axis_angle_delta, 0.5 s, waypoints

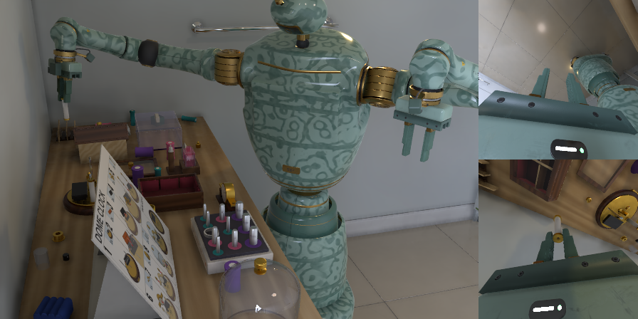R 368 -712 986, 17 -4 -98, 19 98 0, 18. L 428 381 1035, 1 0 -100, -35 -94 0, 34. Base. Camera 1548 463 1493, -82 -38 -42, -43 90 1

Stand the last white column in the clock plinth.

right position: 7.0 10.5 1.1; rotation: 0.01 0.01 1.00 34.0; gripper: 0.0
left position: 0.0 0.1 0.0; rotation: -0.21 -0.67 0.72 0.9
base: 0.0 0.0 0.0
